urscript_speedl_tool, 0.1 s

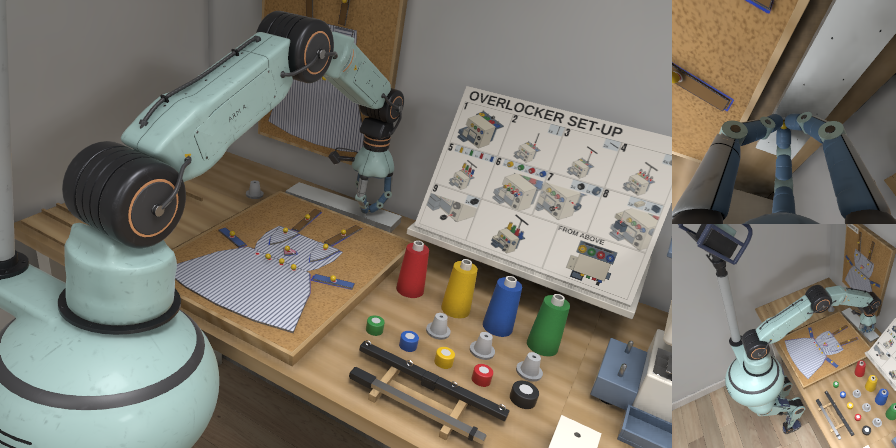R 136 646 1245, 0 100 -1, 52 1 85, 5, tips 0 -10 146, 9 5 146, -9 5 146. Base. Camera 668, 5 49 87, 100 -9 0

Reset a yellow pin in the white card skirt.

speedl(in_tool([0.000, 0.000, -0.041, 0.00, 0.00, 0.00]), a=5)
rq_move(255)
set_thumb([0.000, 0.000, 0.000])
set_index([0.000, 0.000, 0.000])
set_middle([0.000, 0.000, 0.000])
set_base([0.000, 0.000, 0.00])
